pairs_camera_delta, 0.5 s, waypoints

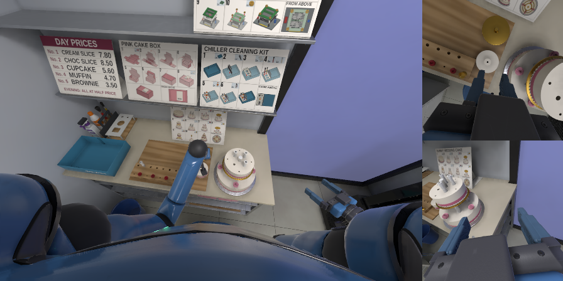R 483 214 644, -36 -45 82, 92 -33 23, 94. L -54 92 770, -1 27 96, 100 -5 3, 31. Base. Camera 940, 0 -58 -82

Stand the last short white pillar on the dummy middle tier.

R: position x=+0 y=+0 z=+0 | L: position x=-197 y=+7 z=+52 rotation rx=+0.1 ry=-3.9 rz=-4.6 | base forward=+0 left=+0 turn_left=+0.0
